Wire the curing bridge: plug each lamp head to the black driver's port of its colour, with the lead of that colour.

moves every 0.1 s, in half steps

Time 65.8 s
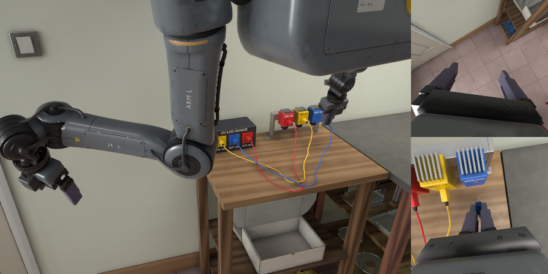C527 R620640556499591540596489527012e655521488 L408618410502591542591516462094e491577388

R497500514
R492500527
R489498530
R491498524
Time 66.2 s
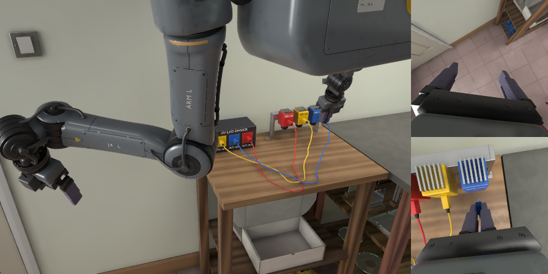C527 R619640560499591540596489527012e652522489 L408618410502591542591516462094e491577388

R496500518
R496500516
R496496518
R493494519504500501500
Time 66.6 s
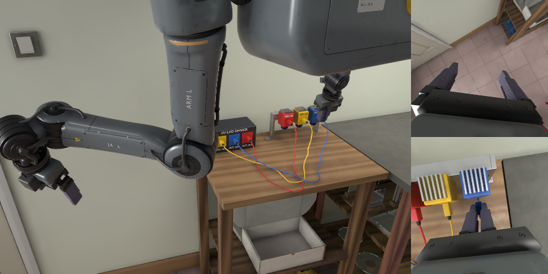C527 R618640564499592540596489527012e650523491 L408618409502591542591516462094e491577388

R491492524506500502500
R487490534507500503500
R487488534
R490486526
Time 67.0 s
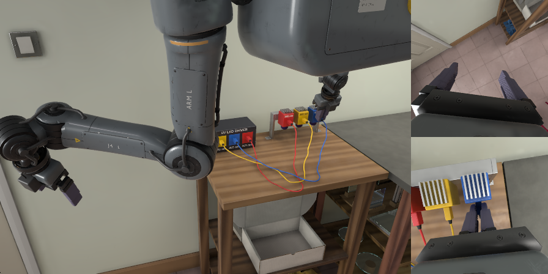C527 R617640566499591541596489527012e648524492 L408618409502591542591516462094e491577388

hold
hold
R488484532509500504500
R486484537
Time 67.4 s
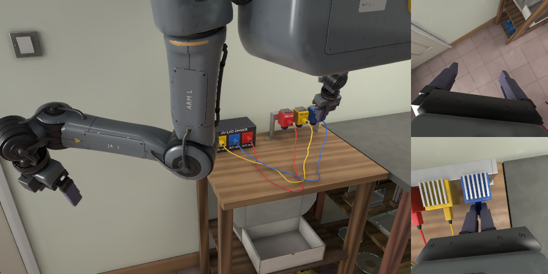C527 R617640566499592540596489527012e647524492 L408618408502591542591516462094e491577388

R490488526507500503500
R495494513504500501500
R499498504502500501500
R501500498500500500500
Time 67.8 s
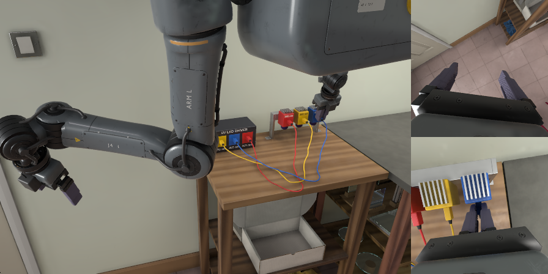C527 R617640566499592540596489527012e648524492 L408618409502591542591516462094e491577389

R501500498
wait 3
R501500496
R502500494
hold
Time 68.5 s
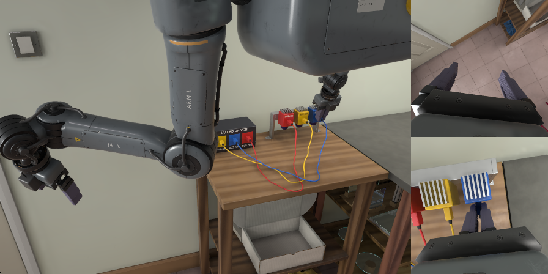C527 R617640566499592540596489527012e648524492 L408618410502591542591516462094e491577389

hold
R501500496500500500515
R501500498
hold
hold
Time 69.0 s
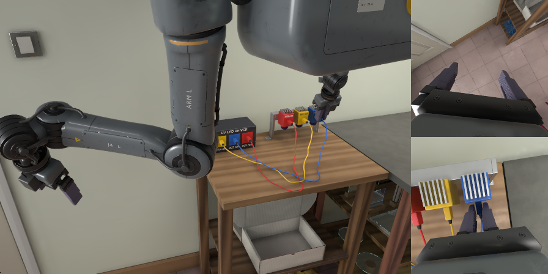C527 R617640566499592540596489527025e648524491 L408618410502591542591516462094e491577388

hold
hold
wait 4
R499498502
hold
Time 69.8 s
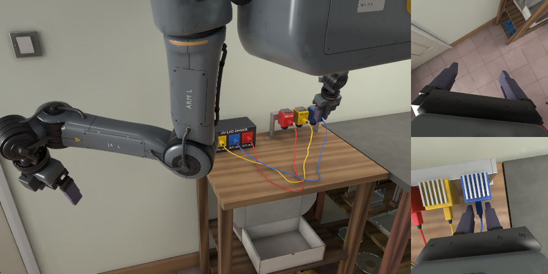C527 R617640566499592540596489527027e648524491 L408618410502591542591516462094e491577389

R499500502
hold
hold
R500482487
R500464472502500501540
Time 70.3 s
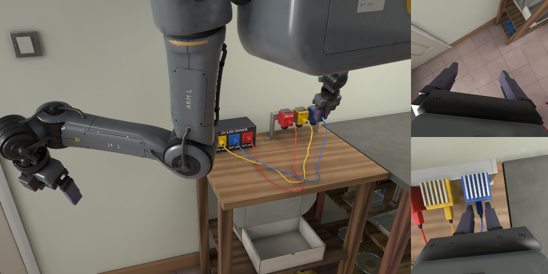C527 R617638565499592540596489527027e649523491 L408618410502591542591516462094e491577388

R490452458502500505540
R477448447502500507540
R462446441503500510540
R451450437505498510540
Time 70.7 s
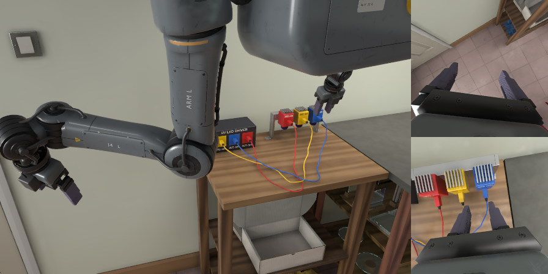C527 R613627554495590542596493526048e660515486 L408618410502591542591516462094e491577389

R451458439505498510540
R452464446503500510531
R462470460502500507500
R475478471500500504500
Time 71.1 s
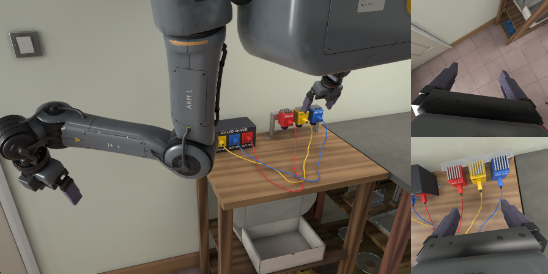C527 R603619542489589545596499527094e665511482 L408618409502591542591516462094e491577389

R486484482501500503500
R494488487
R497492492
R498496495499500502500
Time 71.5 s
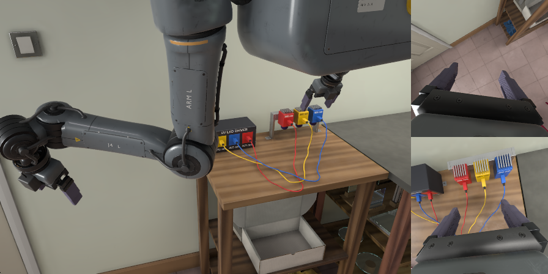C527 R601616539488588545596499527094e667510481 L408618410502591542591516462094e491577388

hold
hold
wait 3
R500498500
hold
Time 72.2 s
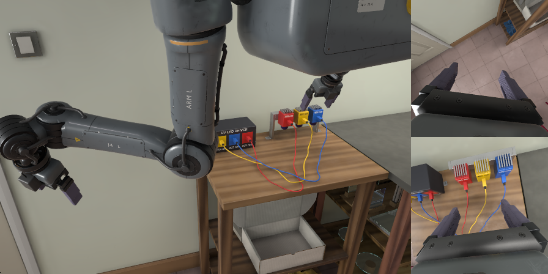C527 R601616539487588545596500527094e667510480 L408618410502591542591516462094e491577388

hold
hold
hold
hold
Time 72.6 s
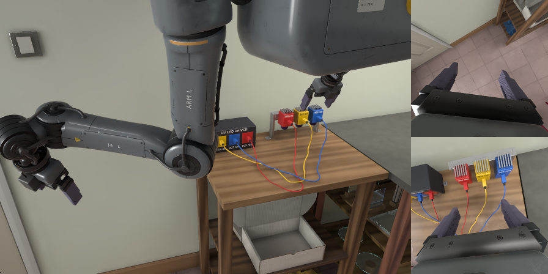C527 R601615539487588545596500527094e667510480 L408618410502591542591516462094e491577388

hold
hold
hold
hold
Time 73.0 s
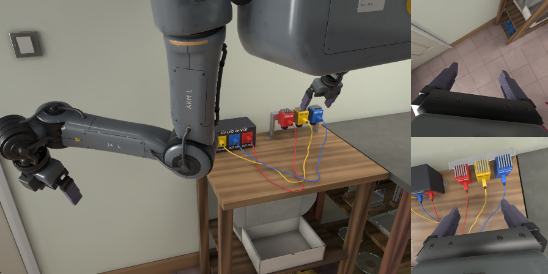C527 R601615539487588545596500527094e667510480 L408618410502591542591516462094e491577388

done
